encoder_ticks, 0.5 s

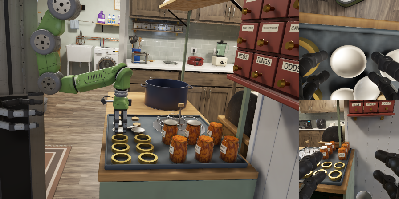R joints 5 -52 83 45 122 -93 14, 434 39 232, 31 95 0, 95 -31 1, 81, tips 18 -49 147, 18 48 147, -18 48 147, -18 -48 147. L joints 61 -27 22 113 128 136 45, 199 436 40, 0 0 -100, -92 38 0, 67, tips 19 42 147, 18 -41 147, -18 -41 147, -18 41 147. Torso joints 812. Base. Camera 1179 -80 485, -79 55 -27, 55 83 7
2107,1458,2996,2566,3432,994,2208,81,18,-49,147,18,48,147,-18,48,147,-18,-48,147,2741,1739,2297,3337,3505,3601,2559,67,19,42,147,18,-41,147,-18,-41,147,-18,41,147,812,0,0,2048

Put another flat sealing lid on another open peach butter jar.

2108,1458,2996,2565,3432,994,2208,81,18,-49,147,18,48,147,-18,48,147,-18,-48,147,2741,1746,2271,3331,3537,3554,2594,67,19,42,147,18,-42,147,-18,-41,147,-18,41,147,812,0,0,2048
